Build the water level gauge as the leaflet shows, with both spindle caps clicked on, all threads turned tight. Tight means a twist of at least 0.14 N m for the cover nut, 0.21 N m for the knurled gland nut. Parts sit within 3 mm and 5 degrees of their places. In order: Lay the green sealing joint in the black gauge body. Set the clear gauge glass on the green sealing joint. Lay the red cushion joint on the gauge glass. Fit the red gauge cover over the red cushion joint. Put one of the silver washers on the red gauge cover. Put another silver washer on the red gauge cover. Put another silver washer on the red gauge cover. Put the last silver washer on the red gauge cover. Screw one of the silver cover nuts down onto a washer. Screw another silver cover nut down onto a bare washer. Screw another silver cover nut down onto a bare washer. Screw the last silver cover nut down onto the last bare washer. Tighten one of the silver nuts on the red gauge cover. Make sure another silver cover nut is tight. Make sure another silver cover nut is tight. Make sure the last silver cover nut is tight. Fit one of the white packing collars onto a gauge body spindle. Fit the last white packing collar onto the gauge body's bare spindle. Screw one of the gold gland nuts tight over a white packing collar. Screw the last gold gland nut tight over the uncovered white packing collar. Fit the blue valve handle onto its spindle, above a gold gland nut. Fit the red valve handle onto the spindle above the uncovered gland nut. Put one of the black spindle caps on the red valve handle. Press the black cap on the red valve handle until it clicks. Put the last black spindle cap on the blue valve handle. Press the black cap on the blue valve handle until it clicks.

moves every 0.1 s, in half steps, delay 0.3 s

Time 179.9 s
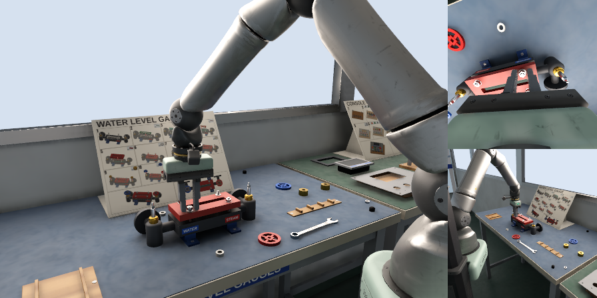C514 R480584433500600500410500456021e539468396

R500500498500384500500
R500500500500386500500e523506534
R500500500500386500500
R500500502500386500500
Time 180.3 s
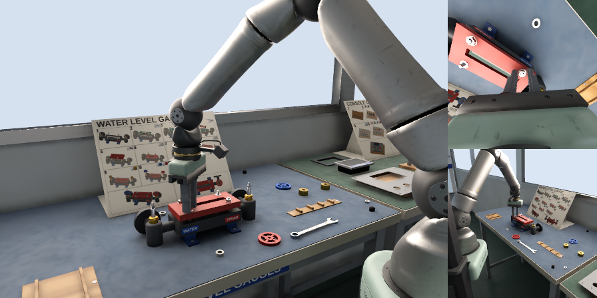C514 R480584433500600500477500403021e543468402

R500500500500384500500
R500502500498384500500
R500502500498386500500
R500500500500388500500
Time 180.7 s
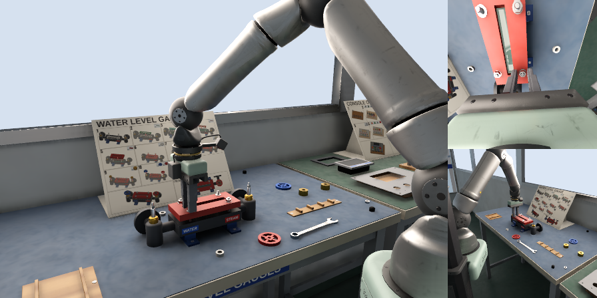C514 R480584433500600500561500421021e548470409

R500500500500398500500
R500500500500412500500e521516530
R500500500500430502500
R500500500500450502479
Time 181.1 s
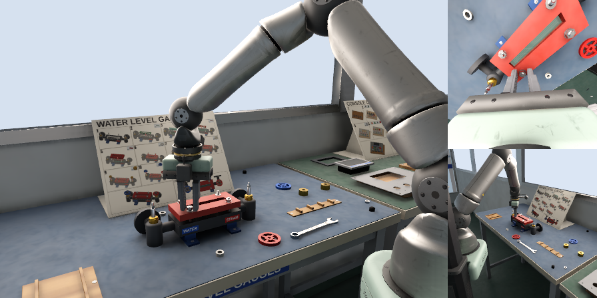C514 R480584433500600500600500495021e552473416

R500500498500472500500
hold
hold
hold
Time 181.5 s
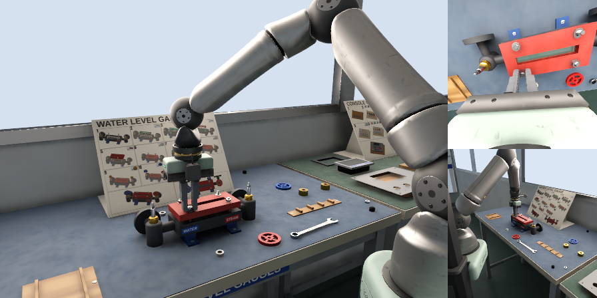C514 R480584434500600500591500541012e555476421

hold
R500500500500536500500
R500500500500572500500
R500500498500594500500
R500500498500608500500
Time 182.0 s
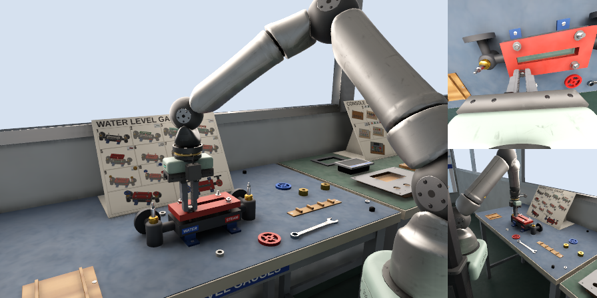C514 R480584434500600500592500539012e555476421

R500500498500614500500
R500500500498614500500
R500500500498614500500
R500500500500614498500e482490474
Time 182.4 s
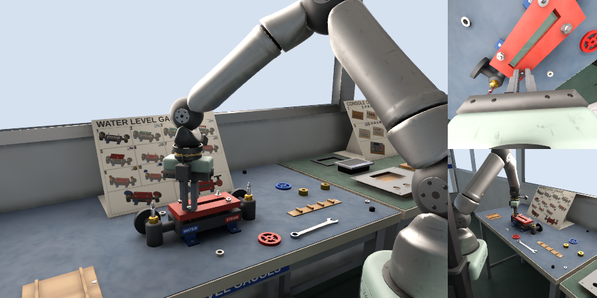C514 R480584434500600500594500465012e552473415

R498500500500614498500
R498500500500616500500
R498500500500616500500
R498500500500614500500
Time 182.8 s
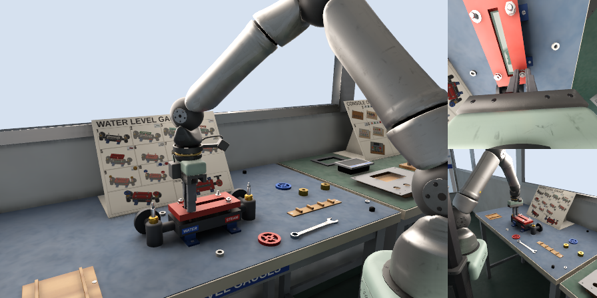C514 R480584433500600500534500406012e547470408

R498500500500614500500
R498500500500614500500
R498500500500614500500
R498500500500616500500e484500475
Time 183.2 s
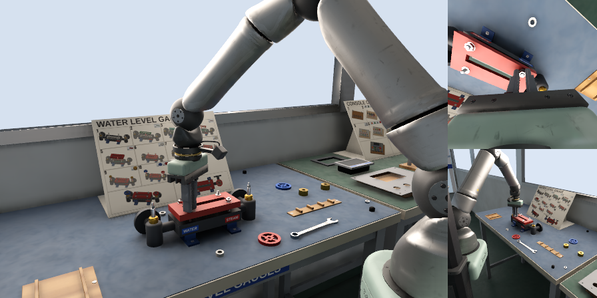C514 R480584433500600500448500415012e543468401

R500500500500616498500
R500498500500614498500
R500498500500614500500
R500498500502614500500
